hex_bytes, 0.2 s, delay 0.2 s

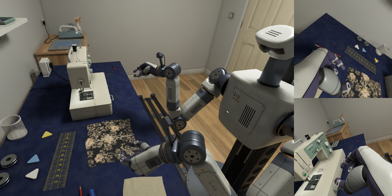R -48 382 844, -88 47 -3, -12 -15 98, 16, tips 16 24 123, 16 66 124, 6 43 73, -10 40 65, -21 39 59. L -44 448 359, -55 45 70, 66 -28 70, 17, tips 16 -23 123, 16 -68 124, 6 -43 73, -10 -40 65, -21 -40 58. Base. Camera 638, 3 54 84, 100 -5 0

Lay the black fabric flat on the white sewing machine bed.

8196FC9A0935734736B368008008008008008008008008008008008008008008007D57C492A8CF73B7D7B14800800800800800800800800800800800800800800800800800800
